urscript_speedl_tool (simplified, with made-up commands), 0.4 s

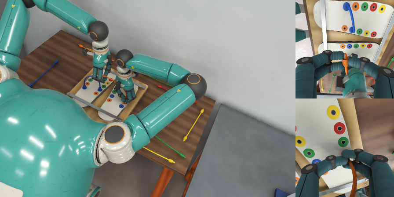R 36 928 756, 9 99 -8, 76 -12 -64, 0, tips 0 -3 128, 12 3 132, -12 2 131. L -62 818 774, 11 99 -2, 40 -2 92, 6, tips 0 14 130, 12 -9 131, -12 -9 131. Base. Camera 1752, 12 76 64, 99 -15 0

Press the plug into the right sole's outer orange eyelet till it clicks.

right: speedl(in_tool([0.000, -0.005, 0.025, 0.00, 0.00, 0.00]), a=5)
right: rq_move(255)
right: set_thumb([0.000, 0.004, -0.008])
right: set_index([0.000, -0.009, -0.007])
right: set_middle([0.000, -0.011, -0.009])
left: speedl(in_tool([0.000, 0.000, 0.000, 0.00, 0.00, 0.00]), a=5)
left: rq_move(255)
left: set_thumb([0.000, 0.000, 0.000])
left: set_index([0.000, 0.000, 0.000])
left: set_middle([0.000, 0.000, 0.000])
set_base([0.000, 0.000, 0.000])
